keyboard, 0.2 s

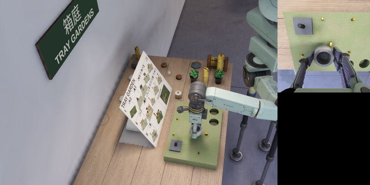R 155 1140 902, 0 100 0, 26 0 96, 56. Base. Camera 2091, -7 69 72, 100 10 0

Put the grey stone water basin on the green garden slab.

> d3 f3 s49 x9
